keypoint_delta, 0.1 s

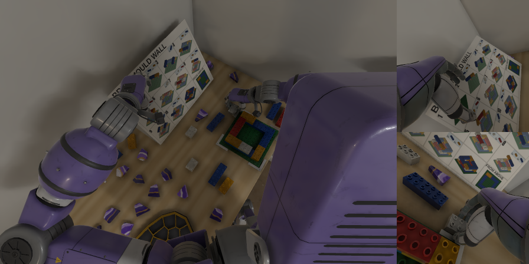R 145 749 401, 0 100 0, -83 0 55, 27, tips 15 24 124, 24 65 125, 6 66 125, -10 40 65. L -172 490 303, -3 97 26, 9 26 -96, 71, tips 15 -4 124, 24 -90 125, 6 -90 126, -10 -40 66. Base. Camera 769, -2 94 35, 100 2 0

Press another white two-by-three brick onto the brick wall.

R500499500487500509513500491t504537485i497481493m499484493r500500498 L500500500501501496500499504t500500500i500500500m500499500r500500500 B500500500
